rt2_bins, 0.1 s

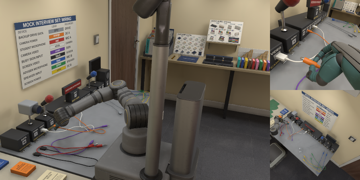R 544 -75 86, 55 -1 -84, -1 -100 0, 2, tips 15 28 90, 15 47 92, 6 38 52. Base. Camera -260 948 806, 31 -88 -36, -94 -35 4

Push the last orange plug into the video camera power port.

0 131 130 125 128 128 128 255 128 128 128 128 128 128 128 128 128 128 128 128
